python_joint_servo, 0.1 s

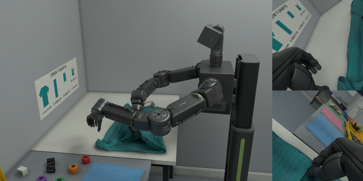R joints 77 -3 -89 78 86 -50 -14, 433 223 82, 0 5 -100, -1 100 5, 0, tips 14 31 105, 18 42 106, 8 44 107, -10 38 102, -24 40 92. L joints 69 51 -64 71 100 -56 -37, 637 279 122, 10 -11 -99, -67 72 -15, 35, tips 12 -15 104, 17 -63 105, 3 -63 105, -11 -64 102, -23 -65 91. Torso joints 653. Base. Camera 105 1427 775, 25 -91 -34, -97 -25 -3
right.servo_j([1.345, -0.046, -1.548, 1.360, 1.494, -0.867, -0.238])
right.gripper.move(0.000)
right.move_thumb(0.014, 0.031, 0.105)
right.move_index(0.018, 0.042, 0.106)
right.move_middle(0.008, 0.044, 0.107)
right.move_ring(-0.010, 0.038, 0.102)
right.move_little(-0.024, 0.040, 0.092)
left.servo_j([1.203, 0.889, -1.111, 1.246, 1.750, -0.982, -0.652])
left.gripper.move(0.035)
left.move_thumb(0.012, -0.015, 0.104)
left.move_index(0.017, -0.063, 0.105)
left.move_middle(0.003, -0.063, 0.105)
left.move_ring(-0.011, -0.064, 0.102)
left.move_little(-0.023, -0.065, 0.091)
torso.move(0.653)
base.move(0.000, 0.000, 0.000)

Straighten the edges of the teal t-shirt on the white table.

right.servo_j([1.348, -0.085, -1.520, 1.314, 1.506, -0.859, -0.256])
right.move_thumb(0.018, 0.066, 0.086)
right.move_index(0.015, 0.023, 0.095)
right.move_middle(0.004, 0.032, 0.100)
left.move_thumb(0.012, -0.016, 0.104)
